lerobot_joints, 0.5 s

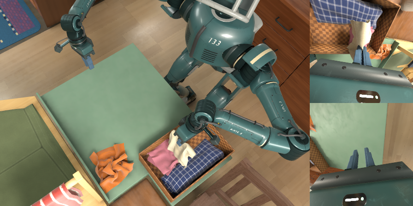R joints 101 53 -97 88 -67 81 29, 508 -242 120, 1 34 -94, 8 -94 -34, 20. L joints 111 66 -94 123 91 -88 148, 423 260 163, 30 -1 -95, 95 1 30, 3. Torso joints 248. Base. Camera 734 437 1212, -28 -31 -91, -79 61 4
{"right_j1.pos": 101.2, "right_j2.pos": 53.2, "right_j3.pos": -96.8, "right_j4.pos": 87.9, "right_j5.pos": -67.2, "right_j6.pos": 81.0, "right_j7.pos": 29.0, "right_grip.pos": 18, "left_j1.pos": 111.1, "left_j2.pos": 65.6, "left_j3.pos": -94.1, "left_j4.pos": 122.9, "left_j5.pos": 90.9, "left_j6.pos": -88.1, "left_j7.pos": 147.5, "left_grip.pos": 3, "t1.pos": 248.3, "forward.pos": 0.0, "left.pos": 0.0, "turn_left.pos": 0.0}

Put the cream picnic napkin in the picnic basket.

{"right_j1.pos": 101.2, "right_j2.pos": 53.2, "right_j3.pos": -96.8, "right_j4.pos": 87.9, "right_j5.pos": -67.2, "right_j6.pos": 81.0, "right_j7.pos": 29.0, "right_grip.pos": 18, "left_j1.pos": 107.2, "left_j2.pos": 69.5, "left_j3.pos": -95.9, "left_j4.pos": 130.7, "left_j5.pos": 80.6, "left_j6.pos": -82.1, "left_j7.pos": 152.4, "left_grip.pos": 4, "t1.pos": 248.3, "forward.pos": 0.0, "left.pos": 0.0, "turn_left.pos": 0.0}
